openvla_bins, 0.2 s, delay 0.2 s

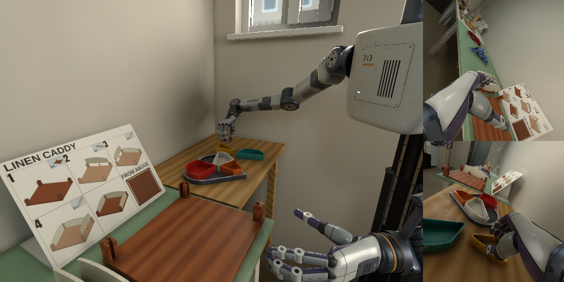R 93 -12 1277, 1 100 -2, -66 -1 -75, 25, tips 15 27 124, 21 67 126, 4 67 125, -12 68 122, -28 69 109. L 138 164 415, -78 -20 59, 62 -35 70, 96, tips 15 12 123, 21 -106 124, 4 -106 125, -13 -107 122, -28 -104 102. Base. Camera 494, -2 -94 -33

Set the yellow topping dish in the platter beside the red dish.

128 143 133 128 128 129 67 128 128 128 128 128 128 128 128 128 128 128 128 128 128 128 128 128 128 128 128 128 255 128 128 128 128 128 128 128 128 128 128 128 128 128 128 128 128 128 128
